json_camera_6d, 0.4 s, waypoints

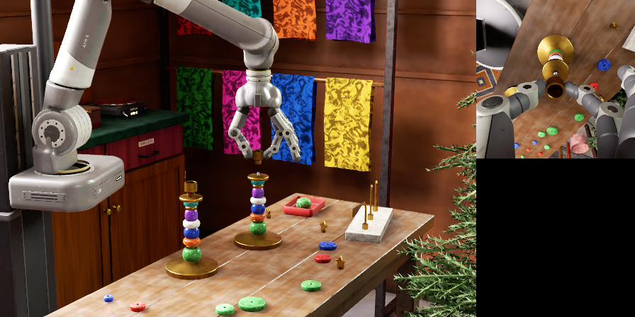R 50 -19 1938, 0 97 23, 100 1 -6, 23, tips 0 -25 175, 30 96 176, 0 21 177, -30 95 176. Camera 669, 0 -97 -23
{"arm": {"position": [0.050, -0.019, 1.938], "rotation": [0.063, -0.228, 0.972, 0.998, 0.012, -0.062], "gripper": 0.023, "thumb": [0.000, -0.025, 0.175], "index": [0.030, 0.096, 0.176], "middle": [0.000, 0.021, 0.177], "ring": [-0.030, 0.095, 0.176]}}

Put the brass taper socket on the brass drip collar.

{"arm": {"position": [0.051, 0.004, 1.944], "rotation": [0.063, -0.228, 0.972, 0.998, 0.012, -0.062], "gripper": 0.008, "thumb": [0.000, -0.012, 0.171], "index": [0.030, 0.095, 0.176], "middle": [0.000, 0.001, 0.170], "ring": [-0.030, 0.095, 0.176]}}
